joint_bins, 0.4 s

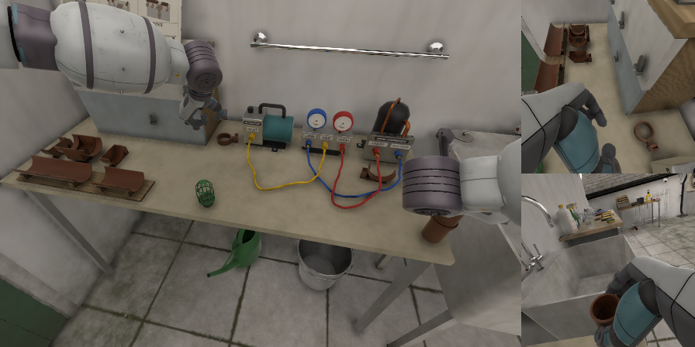R joints 138 44 -132 123 -130 103 20, 699 -326 165, 69 -18 -71, -24 -97 1, 49, tips 21 22 153, 30 91 154, 6 91 154. L joints 139 49 -124 97 -107 72 -14, 843 356 172, 51 -26 -82, 17 -90 40, 19, tips 24 -31 133, 25 -86 135, 9 -54 93. Torso joints 416. Base. Head 16 43. Camera 223 22 593, 70 20 -69, 27 -96 0

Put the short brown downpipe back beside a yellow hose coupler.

131 129 130 129 130 129 126 73 128 128 128 128 128 128 128 128 128 128 128 128 128 128 128 128 43 128 128 128 128 128 128 128 128 128 128 128 128 128 128 128
